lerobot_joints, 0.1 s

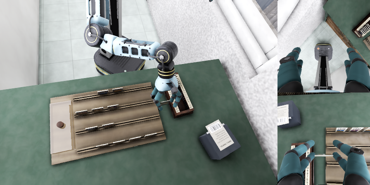R joints 32 46 -13 89 24 -87 139, 585 -489 133, 44 -37 -82, -69 -72 -4, 45, tips 19 -31 131, 19 31 131, -19 32 131, -19 -31 131. L joints 120 6 -99 65 -61 98 -32, 494 -4 336, 0 0 -100, 0 -100 0, 112, tips 19 66 131, 19 -66 131, -19 -66 131, -19 66 131. Torso joints 679. Base. Camera 556 -771 759, -14 38 -92, 84 54 10
{"right_j1.pos": 31.6, "right_j2.pos": 45.9, "right_j3.pos": -12.6, "right_j4.pos": 89.5, "right_j5.pos": 23.9, "right_j6.pos": -87.2, "right_j7.pos": 138.7, "right_grip.pos": 40, "right_thumb_x.pos": 18.6, "right_thumb_y.pos": -30.7, "right_thumb_z.pos": 130.9, "right_index_x.pos": 18.6, "right_index_y.pos": 30.6, "right_index_z.pos": 131.1, "right_middle_x.pos": -18.6, "right_middle_y.pos": 31.9, "right_middle_z.pos": 130.8, "right_ring_x.pos": -18.6, "right_ring_y.pos": -31.5, "right_ring_z.pos": 130.9, "left_j1.pos": 120.0, "left_j2.pos": 6.2, "left_j3.pos": -99.4, "left_j4.pos": 64.6, "left_j5.pos": -60.6, "left_j6.pos": 97.7, "left_j7.pos": -32.1, "left_grip.pos": 100, "left_thumb_x.pos": 18.6, "left_thumb_y.pos": 66.1, "left_thumb_z.pos": 131.0, "left_index_x.pos": 18.6, "left_index_y.pos": -66.1, "left_index_z.pos": 131.0, "left_middle_x.pos": -18.6, "left_middle_y.pos": -66.1, "left_middle_z.pos": 131.0, "left_ring_x.pos": -18.6, "left_ring_y.pos": 66.1, "left_ring_z.pos": 131.0, "t1.pos": 678.7, "forward.pos": 0.0, "left.pos": 0.0, "turn_left.pos": 0.0}

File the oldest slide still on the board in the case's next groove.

{"right_j1.pos": 32.1, "right_j2.pos": 41.7, "right_j3.pos": -15.2, "right_j4.pos": 94.5, "right_j5.pos": 21.9, "right_j6.pos": -90.2, "right_j7.pos": 143.3, "right_grip.pos": 41, "right_thumb_x.pos": 18.6, "right_thumb_y.pos": -30.1, "right_thumb_z.pos": 130.9, "right_index_x.pos": 18.6, "right_index_y.pos": 30.4, "right_index_z.pos": 131.0, "right_middle_x.pos": -18.6, "right_middle_y.pos": 27.9, "right_middle_z.pos": 130.8, "right_ring_x.pos": -18.6, "right_ring_y.pos": -29.0, "right_ring_z.pos": 131.3, "left_j1.pos": 120.0, "left_j2.pos": 6.2, "left_j3.pos": -99.4, "left_j4.pos": 64.6, "left_j5.pos": -60.6, "left_j6.pos": 97.6, "left_j7.pos": -32.1, "left_grip.pos": 100, "left_thumb_x.pos": 18.6, "left_thumb_y.pos": 66.1, "left_thumb_z.pos": 131.0, "left_index_x.pos": 18.6, "left_index_y.pos": -66.1, "left_index_z.pos": 131.0, "left_middle_x.pos": -18.6, "left_middle_y.pos": -66.1, "left_middle_z.pos": 131.0, "left_ring_x.pos": -18.6, "left_ring_y.pos": 66.1, "left_ring_z.pos": 131.0, "t1.pos": 678.5, "forward.pos": 0.1, "left.pos": 0.1, "turn_left.pos": 0.0}
